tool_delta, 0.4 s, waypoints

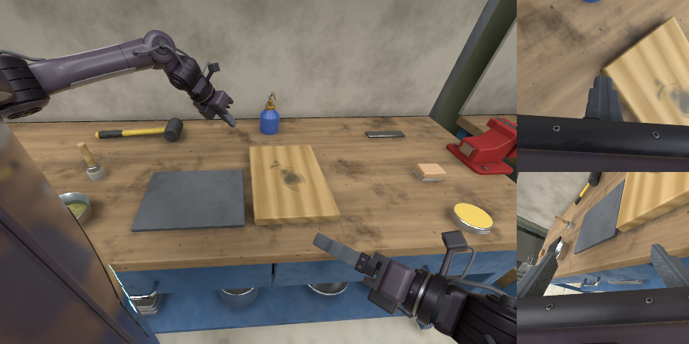R 143 372 238, -67 26 70, 60 74 30, 110. L -77 374 686, 52 81 28, 76 -28 -59, 0. Camera 502, 1 64 77, 100 -2 0

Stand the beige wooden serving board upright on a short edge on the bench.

R475542495502533539500 L519506552501503496500
